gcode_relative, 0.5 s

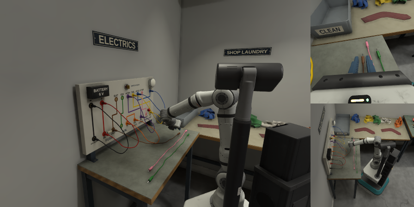R 512 39 59, 43 -65 -63, -84 -55 -1, 22. Base. Camera -420 597 492, 90 -37 -23, -38 -93 0

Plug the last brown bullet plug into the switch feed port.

G91 G1 X15.2 Y-22.9 Z-19.5
